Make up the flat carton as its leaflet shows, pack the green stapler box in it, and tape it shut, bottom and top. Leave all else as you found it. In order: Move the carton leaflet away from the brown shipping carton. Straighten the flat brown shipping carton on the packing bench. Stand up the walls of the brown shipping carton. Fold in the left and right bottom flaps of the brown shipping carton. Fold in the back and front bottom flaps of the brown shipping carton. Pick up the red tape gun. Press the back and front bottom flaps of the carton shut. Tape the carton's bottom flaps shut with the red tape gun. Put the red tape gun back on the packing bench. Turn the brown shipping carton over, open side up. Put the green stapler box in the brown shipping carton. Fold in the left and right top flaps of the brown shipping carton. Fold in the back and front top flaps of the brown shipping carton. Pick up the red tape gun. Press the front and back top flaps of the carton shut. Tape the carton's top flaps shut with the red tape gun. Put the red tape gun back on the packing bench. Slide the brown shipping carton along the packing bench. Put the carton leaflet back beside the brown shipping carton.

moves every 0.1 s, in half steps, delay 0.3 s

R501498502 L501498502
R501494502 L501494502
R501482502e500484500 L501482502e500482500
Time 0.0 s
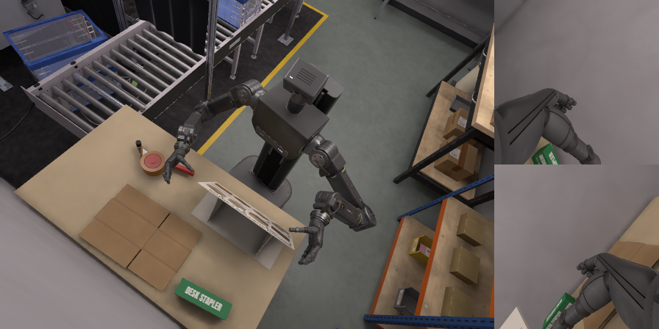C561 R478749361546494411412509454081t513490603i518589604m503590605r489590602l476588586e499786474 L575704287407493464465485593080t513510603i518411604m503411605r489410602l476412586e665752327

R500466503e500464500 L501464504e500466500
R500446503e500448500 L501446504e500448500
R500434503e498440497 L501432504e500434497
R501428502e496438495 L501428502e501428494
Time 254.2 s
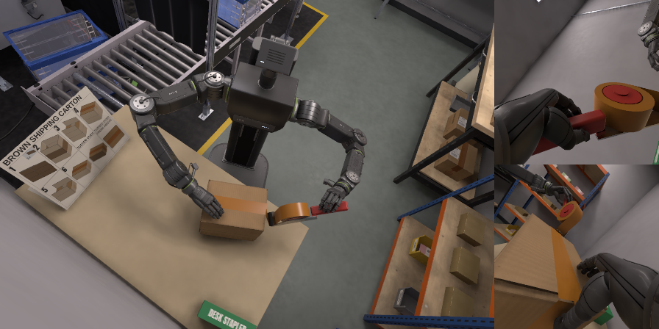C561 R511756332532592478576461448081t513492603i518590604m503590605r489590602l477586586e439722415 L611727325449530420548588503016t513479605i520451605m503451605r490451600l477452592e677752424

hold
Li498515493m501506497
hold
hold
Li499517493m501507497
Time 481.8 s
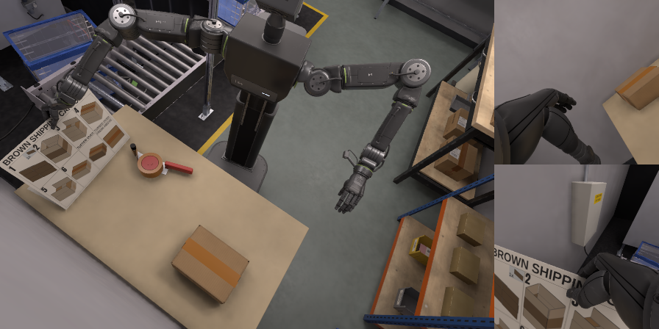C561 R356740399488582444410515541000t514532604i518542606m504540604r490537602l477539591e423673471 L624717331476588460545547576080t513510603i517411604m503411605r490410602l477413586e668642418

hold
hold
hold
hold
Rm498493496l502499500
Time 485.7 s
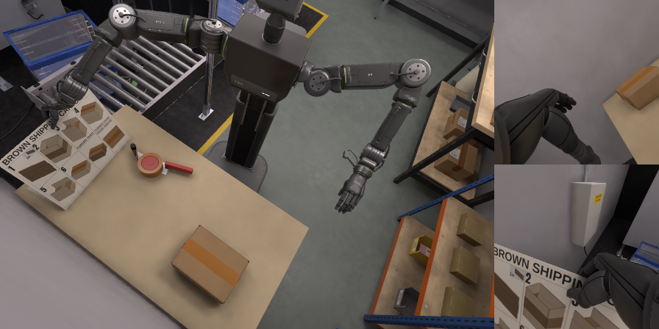C561 R356740399488582444410514541000t514532604i518542605m505540604r491538601l478538591e423673471 L624717331476588460545547576080t513510603i517411604m503411605r490410602l477413586e668642418

hold
hold
Rm501494497l501498499
hold
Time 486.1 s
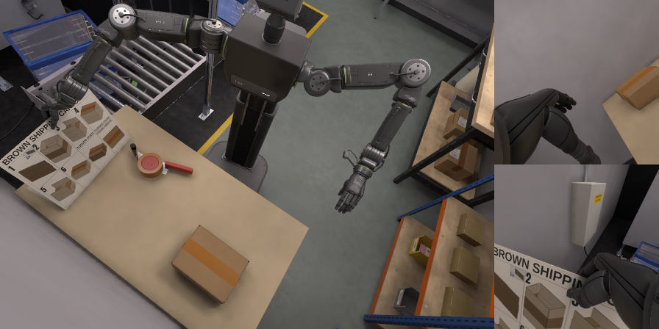C561 R356740399488582444410515541000t514532603i518542605m503540604r490538601l478538591e423673471 L624717331476588460545547576080t513510603i517411604m503411605r490410602l477413586e668642418

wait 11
R504496500
R510492498
R519486494
R527480491
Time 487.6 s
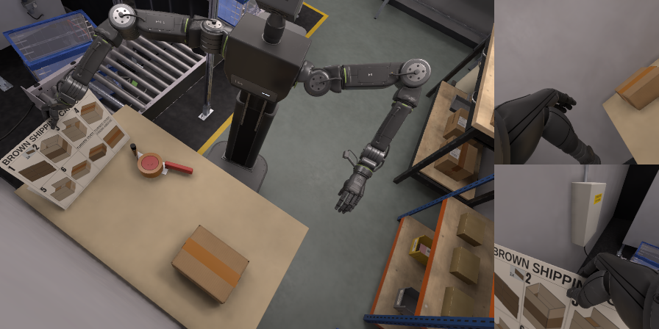C561 R356740398488582444410514541000t514532603i518542605m504540605r490538601l478538591e423673471 L624717331476588460545547576080t513510603i517411604m503411605r490410602l477413586e668642418

R533470486
R537460484
R537450484t503537475m500493495r501497499
R536442487
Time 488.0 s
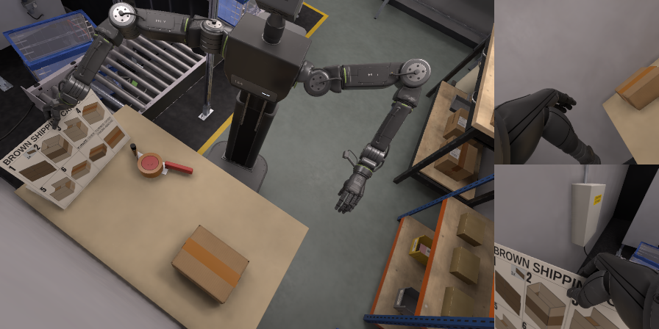C561 R360738397487582444410514541000t514533603i518542605m504541605r490538602l478538591e423672473 L623717331476588460545547576080t513510603i517411604m503411605r490410602l477413586e668642418

R528436490
R525430492
R521430493499498498500
R525428492499494498500m498491495r500497498
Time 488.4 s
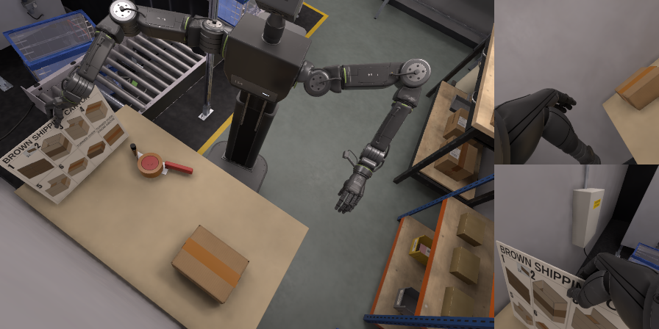C561 R365730395487582444410513541000t514532603i518542605m506541604r490539602l479537591e423671476 L623717331476588460545547576080t513510603i517411604m503411605r490410602l477413586e667642418

R536428487500490500500
R550430481500484500500m499492496
R570434474500476500500m501495497
R584436468500470500500
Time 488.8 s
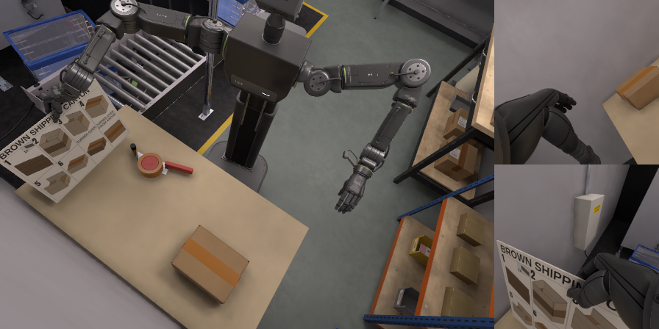C561 R369719393488582444409514539000t513533603i518542605m503541604r490539602l479537591e423669478 L623717331476588460545547576080t513510603i517411604m503411605r490410602l477413586e668642418

R600440464500464500500m499492495
R608444462499460498500
R615448459499458498500e504488505
R619452458499458498500e500486500
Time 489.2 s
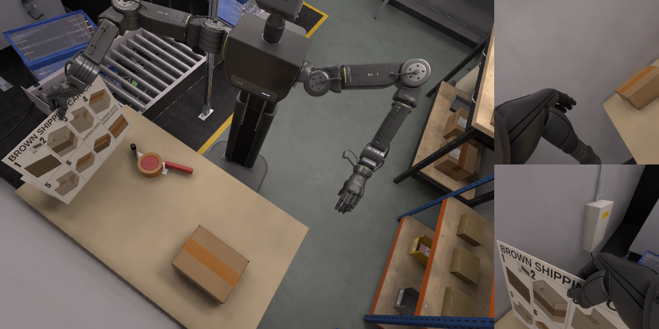C561 R381709388496582443404513526000t513533603i518542605m505541604r490539602l478537591e424668481 L624717331476588460545547576080t513510603i517411604m503411605r490410602l477413586e668642418

R622456459499456498500e500484496
R622460459500456500500
R624464460500456500500
R625468462499458498500
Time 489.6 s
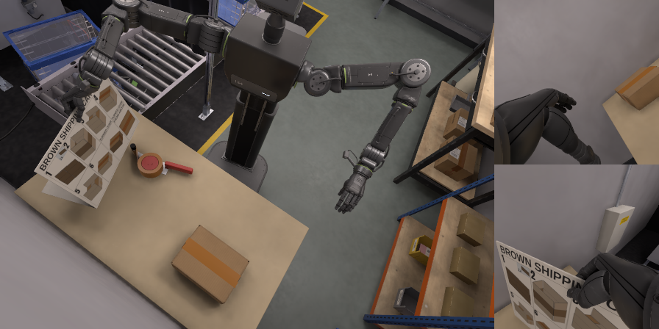C561 R400702381509582444401514504000t513532603i518542605m507541604r490539602l479537591e424667481 L624717331476588460545547576080t513510603i517411604m503411605r490410602l477413586e668642418

R628472463499458498500t504537475i497475486m498491495l500498499
R628476463499458498500
R628482464499458498500m499492496
R630486464499458498500m501497498e500472454
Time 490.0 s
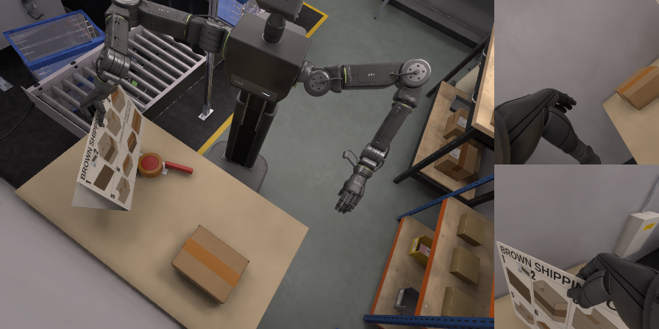C561 R419697375522582447403513481000t513533603i518542606m505541604r490539602l479537591e424664478 L624717331476588460545547576080t513510603i517411604m503411605r490410602l477413586e668642418

R630490464499460498500e500470450
R631494465499460498500m500493496l499499499
R631498465500462500500m501494497
R632502467502464499500
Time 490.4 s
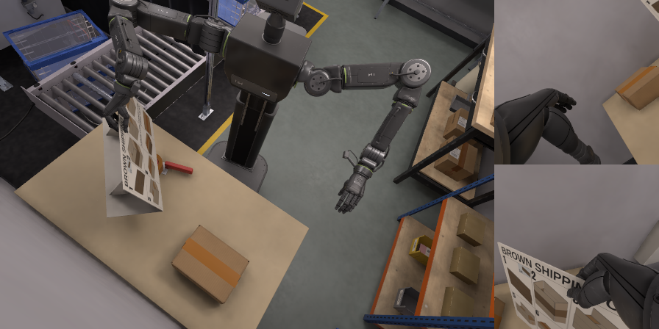C561 R440694369533582453409513460000t513533603i518542606m503541604r490539602l479537590e423661472 L624717331476588460545547576080t513510603i517411604m503411605r490410602l477413586e668642418

R632506467502466499500
R632508467501468497500m499493496e514476416
R629512466499468498500e520476411
R630514468499470498500e525478406
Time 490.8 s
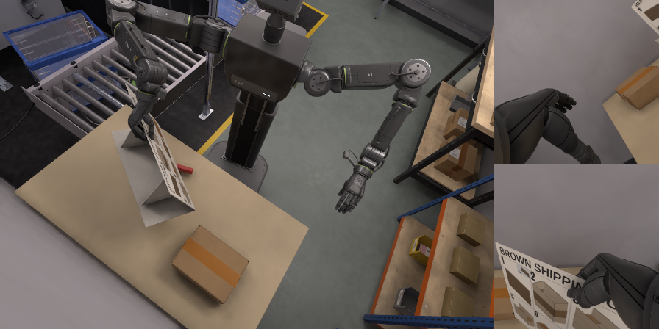C561 R461695364541582461419513443000t513533603i518542606m505541604r490539602l478538590e424657461 L624717331476588460545547576080t513510603i517411604m503411605r490410602l477413586e668642418

R630518468499472498500t504537476m502496499e530484402
R630520468499474498500e538488396
R629522466499476498500e545488396
R628522464499478498500m501494496l498498500
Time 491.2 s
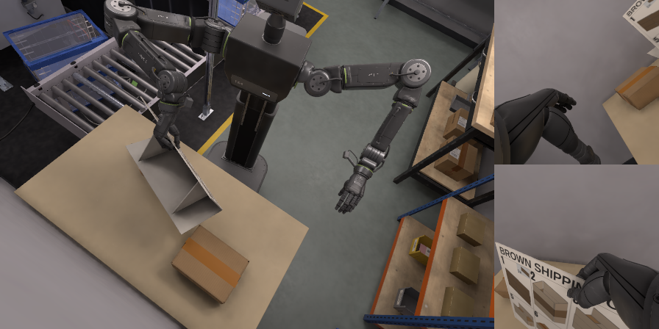C561 R482697359547582468430514430000t513533603i518542606m502541604r490539602l478538590e428653446 L624717331476588460545547576080t513510603i517411604m503411605r490410602l477413586e668642418

R628524464499482498500
R627524465499484498500
R627524465499486498500e577508395
R626524463499488498500e584506401
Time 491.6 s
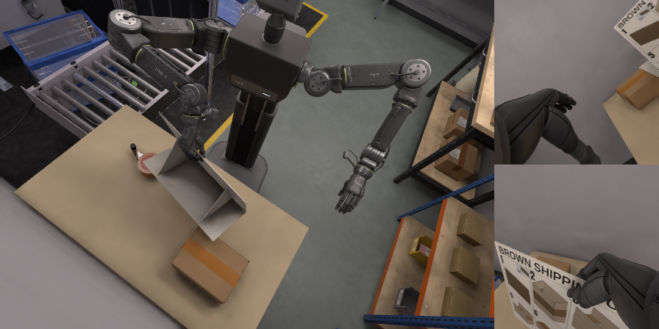C561 R503701353551582475439514422000t513533603i518542606m504541605r490539602l478538591e436652429 L624717330476588460545547576080t513510603i517411604m503411605r490410602l477413586e668642418

R627524461499490498500e592508404
R624524460e598512410
R622522459498496501500e602516417
R615520459e602516428
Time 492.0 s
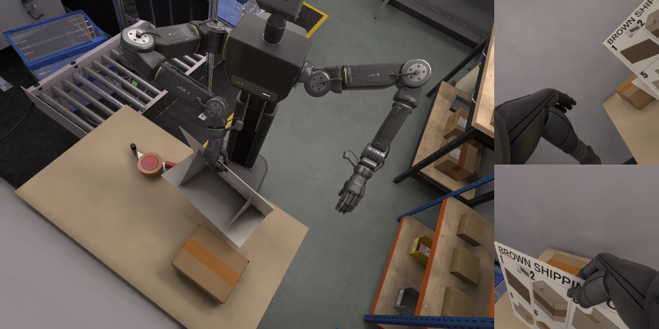C561 R523705347553582479445514418000t513533603i518542606m504541605r489539602l478538591e448653413 L624717330476588460545547576080t513510603i517411604m503411605r490410602l477413586e668642418

R602516465e594518440
R585512470499500498500e581516454
R564508477e562516467
R544506486e547510478
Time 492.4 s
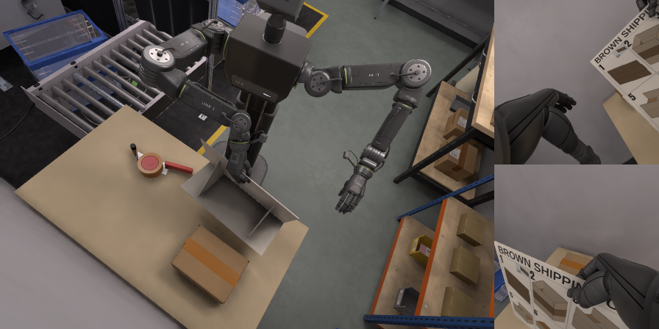C561 R542709340553582480446514417000t513533603i518542606m504541605r489539602l478538591e464655401 L624717330476588460545547576080t513510603i517411604m503411605r490410602l477413586e668642418

R525502492
hold
hold
hold
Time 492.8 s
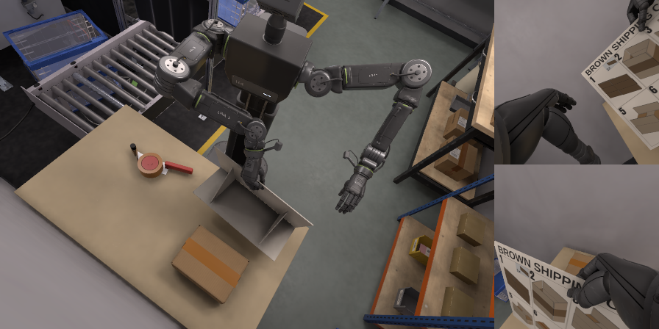C561 R551710337553582480446514417000t513533603i518542606m504541605r489539602l478538591e472657397 L624717330476588460545547576080t513510603i517411604m503411605r490410602l477413586e668642418

hold
hold
hold
R495496504
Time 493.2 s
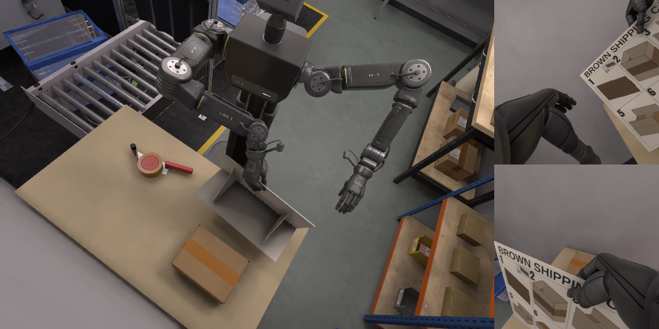C561 R551711336553582479446514417000t513533603i518542606m504541605r489539602l478538591e473657397 L624717330476588460545547576080t513510603i517411604m503411605r490410602l477413586e668642418

hold
hold
hold
hold
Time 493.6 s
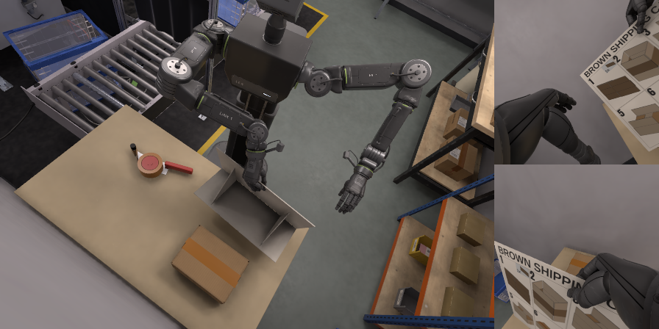C561 R551711336553582479446514417000t513533603i518542606m504541605r489539602l478538591e473657397 L624717330476588460545547576080t513510603i517411604m503411605r490410602l477413586e668642418

Rm500493496l499497499
hold
hold
hold
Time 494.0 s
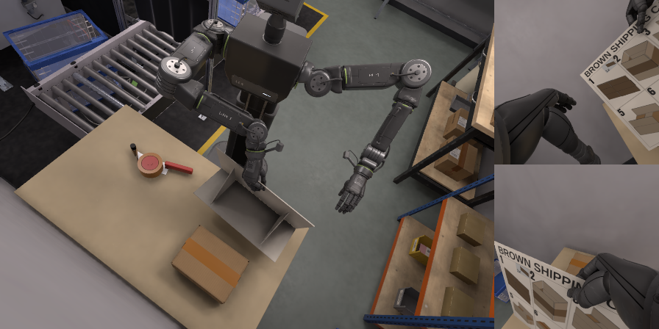C561 R551710336553582479446514417000t513533603i518542606m504541604r489539602l478538591e473657397 L624717330476588460545547576080t513510603i517411604m503411605r490410602l477413586e668642418

hold
hold
hold
hold
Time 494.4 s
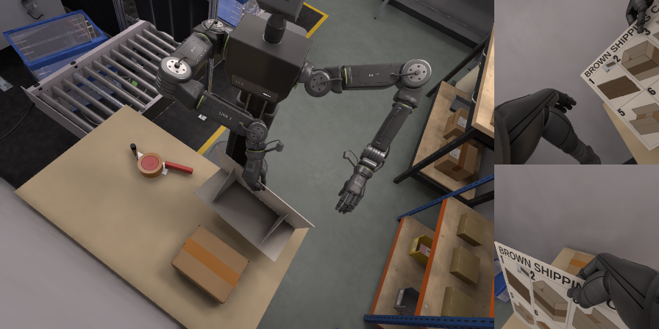C561 R551710336553582479446514417000t513533603i518542606m504541604r489539602l478538591e473657397 L624717330476588460545547576080t513510603i517411604m503411605r490410602l477413586e668642418

hold
hold
hold
hold
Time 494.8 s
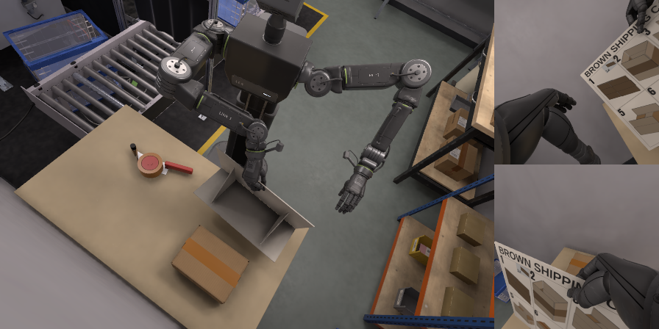C561 R551710336553582479446514417000t513533603i518542606m504541604r489539602l478538591e473657397 L624717330476588460545547576080t513510603i517411604m503411605r490410602l477413586e668642418

hold
hold
hold
hold
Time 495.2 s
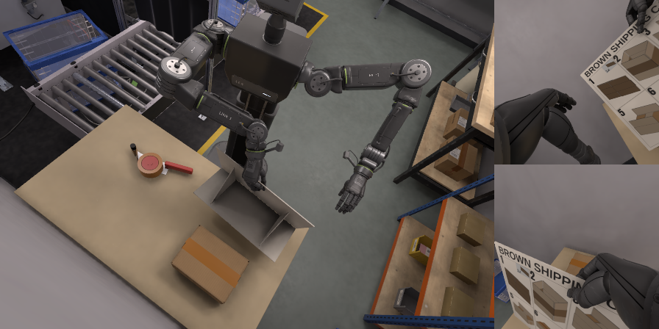C561 R551710336553582479446514417000t513533603i518542606m504541604r489539602l478538591e473657397 L624717330476588460545547576080t513510603i517411604m503411605r490410602l477413586e668642418

hold
hold
hold
hold
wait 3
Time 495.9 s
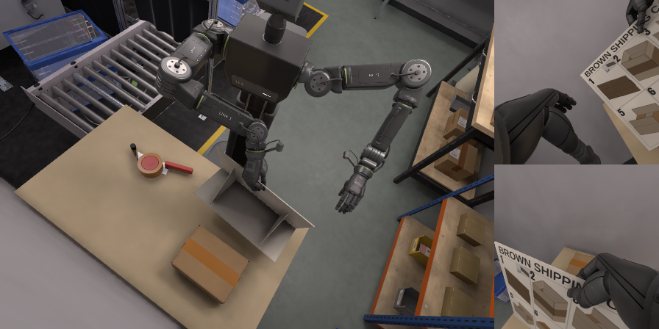C561 R551710336553582479446514417000t513533603i518542606m504541604r489539602l478538591e473657397 L624717330476588460545547576080t513510603i517411604m503411605r490410602l477413586e668642418

hold
Rt504536477i496475485m500494497r501497499l498497499
hold
hold
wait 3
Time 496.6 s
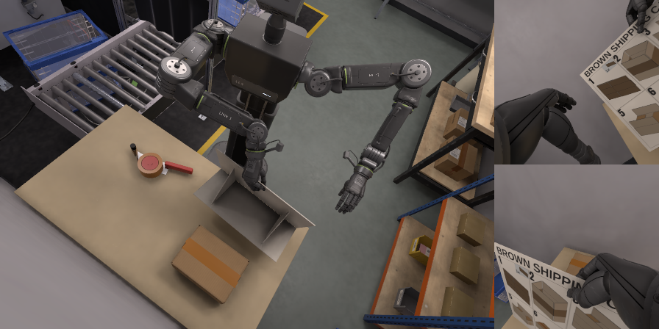C561 R551710336553582479446514417000t513532603i518542605m503541605r490539602l478538591e473657397 L624717330476588460545547576080t513510603i517411604m503411605r490410602l477413586e668642418

hold
hold
hold
hold
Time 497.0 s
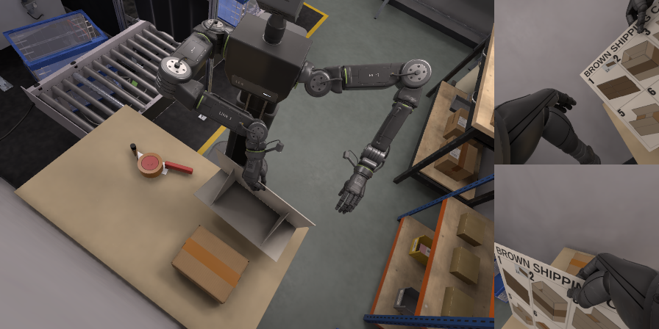C561 R551710336553582479446514417000t513532604i518542605m503541605r490539602l478538591e473657397 L624717330476588460545547576080t513510603i517411604m503411605r490410602l477413586e668642418

hold
hold
hold
hold
